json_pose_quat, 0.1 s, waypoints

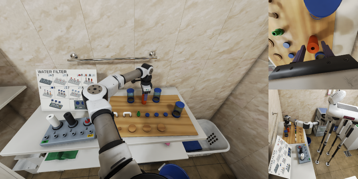R 812 153 899, -1 0 -100, 88 47 -1, 54. Base. Head 20 39. Camera 250 29 1428, 73 27 -63, 34 -94 0
{"arm": {"position": [0.812, 0.153, 0.899], "rotation": [0.005, -0.513, -0.858, 0.004], "gripper": 0.054}, "base": [0.000, 0.000, 0.000], "head": [0.351, 0.682]}

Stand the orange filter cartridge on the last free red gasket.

{"arm": {"position": [0.812, 0.153, 0.890], "rotation": [0.002, -0.513, -0.858, 0.004]}}
